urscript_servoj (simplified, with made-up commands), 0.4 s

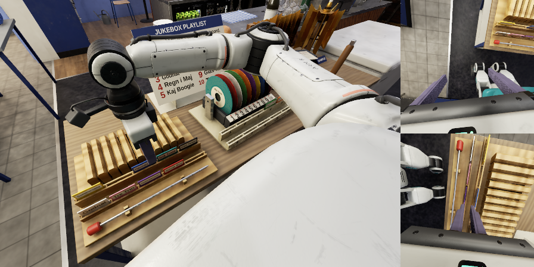R joints 88 33 -84 109 91 -95 -6, 412 -109 917, -1 0 -100, 99 -14 -1, 18. L joints 123 73 -86 133 -57 108 -107, 270 280 1061, 0 0 -100, 12 -99 0, 128. Torso joints 331. Base. Head -41 49. Camera 129 -51 1297, 50 -43 -75, -65 -76 0
right: servoj([1.5422, 0.5766, -1.4708, 1.8966, 1.5840, -1.6621, -0.1064])
right: rq_move(220)
left: servoj([2.1470, 1.2679, -1.4993, 2.3298, -0.9973, 1.8873, -1.8618])
left: rq_move(0)
set_torso([0.331])
set_base([0.000, 0.000, 0.0000])
set_head([-0.7095, 0.8485])

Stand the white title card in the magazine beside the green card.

right: servoj([1.5443, 0.2655, -1.4678, 1.6773, 1.5603, -1.6639, -0.0143])
set_base([0.000, 0.000, -0.0003])
set_head([-0.7089, 0.8463])
